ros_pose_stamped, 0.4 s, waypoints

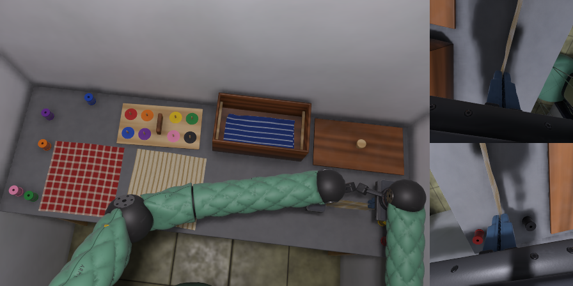R 523 -592 140, 5 -1 -100, 99 -15 6, 2. L 552 -398 141, 6 -1 -100, -99 15 -6, 2. Camera 363 -103 1288, 30 -1 -95, -2 -100 1
right_pose: {position: {x: 0.5227, y: -0.5922, z: 0.1398}, orientation: {x: 0.758, y: 0.651, z: 0.018, w: 0.021}}
right_gripper: {position: 0.0017}
left_pose: {position: {x: 0.5525, y: -0.3985, z: 0.1409}, orientation: {x: -0.650, y: 0.760, z: -0.023, w: 0.018}}
left_gripper: {position: 0.0018}

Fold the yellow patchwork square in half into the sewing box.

right_pose: {position: {x: 0.5577, y: -0.5178, z: 0.1494}, orientation: {x: 0.758, y: 0.650, z: 0.031, w: 0.040}}
right_gripper: {position: 0.0000}
left_pose: {position: {x: 0.5875, y: -0.3246, z: 0.1500}, orientation: {x: -0.651, y: 0.757, z: -0.040, w: 0.036}}
left_gripper: {position: 0.0000}
